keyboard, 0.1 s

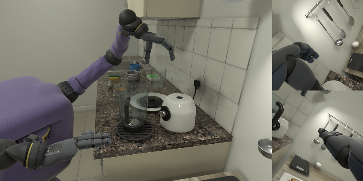R -138 362 389, 58 77 26, 79 -61 5, 26, tips 52 88 63, 26 130 85, 7 130 85. L 92 134 680, 24 97 -6, -91 24 34, 83, tips 17 11 104, 26 -92 107, 7 -92 107. Camera 482, 0 37 93, 100 0 0

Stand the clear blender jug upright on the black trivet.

esc
